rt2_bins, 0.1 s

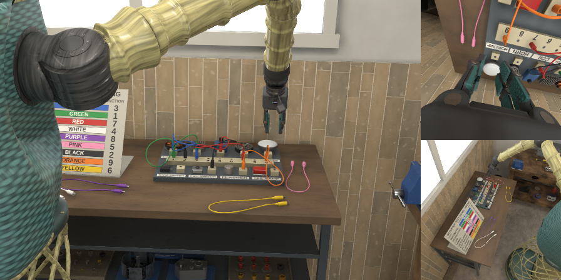R 886 -556 161, 36 1 -93, -5 100 -1, 32. Base. Camera -933 -658 775, 92 16 -35, 18 -98 2

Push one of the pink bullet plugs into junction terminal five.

0 128 123 121 129 106 128 184 128 128 128
